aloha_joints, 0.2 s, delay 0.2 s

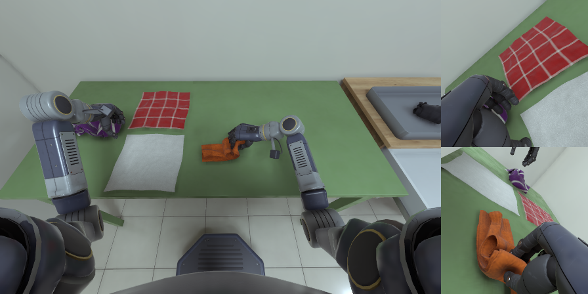R joints 29 26 -36 81 67 -78 -67, 498 -61 826, 9 31 -95, 25 91 33, 7, tips 14 33 123, 21 54 126, 3 55 126, -13 49 123, -27 88 110. L joints 54 39 -32 98 32 -93 -8, 507 374 932, 0 0 -100, -100 0 0, 52, tips 15 -14 124, 21 -80 125, 4 -80 125, -13 -81 122, -27 -83 109. Torso joints 561. Base. Head 0 56. Camera 103 1 1411, 56 0 -83, 0 -100 0
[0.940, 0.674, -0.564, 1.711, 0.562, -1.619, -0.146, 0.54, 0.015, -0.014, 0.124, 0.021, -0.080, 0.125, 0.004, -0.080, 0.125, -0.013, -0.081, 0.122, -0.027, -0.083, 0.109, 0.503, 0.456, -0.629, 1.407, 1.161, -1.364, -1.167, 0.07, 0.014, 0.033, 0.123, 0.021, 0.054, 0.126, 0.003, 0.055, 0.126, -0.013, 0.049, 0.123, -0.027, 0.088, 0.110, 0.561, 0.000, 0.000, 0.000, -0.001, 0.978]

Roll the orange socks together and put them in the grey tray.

[0.941, 0.673, -0.563, 1.713, 0.562, -1.620, -0.146, 0.54, 0.015, -0.013, 0.124, 0.021, -0.081, 0.124, 0.004, -0.081, 0.125, -0.013, -0.081, 0.121, -0.027, -0.083, 0.109, 0.423, 0.585, -0.691, 1.440, 1.029, -1.452, -0.971, 0.00, 0.019, 0.066, 0.109, 0.020, 0.033, 0.117, 0.004, 0.044, 0.121, -0.012, 0.047, 0.122, -0.027, 0.089, 0.110, 0.561, 0.000, 0.000, 0.000, -0.001, 0.978]
